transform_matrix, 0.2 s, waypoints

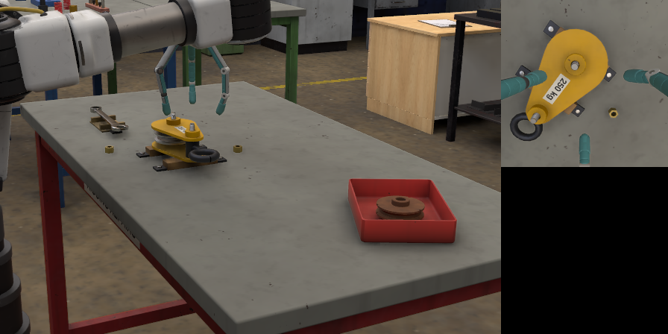R 453 211 106, 0 0 -100, 96 28 0, 109, tips 0 -60 199, 54 31 200, -52 30 200. Base. Camera 35 -1388 516, 31 90 -31, 95 -32 1
matrix: -0.280 0.960 0.004 0.453 0.960 0.280 0.002 0.211 0.000 0.005 -1.000 0.106; gripper: 0.109; thumb: 0.000 -0.060 0.199; index: 0.054 0.031 0.200; middle: -0.052 0.030 0.200
base: 0.000 0.000 0.000

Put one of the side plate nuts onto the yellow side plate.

matrix: 0.114 0.993 0.004 0.494 0.993 -0.114 -0.003 0.207 -0.002 0.004 -1.000 0.106; gripper: 0.084; thumb: 0.000 -0.047 0.199; index: 0.042 0.024 0.200; middle: -0.039 0.022 0.200
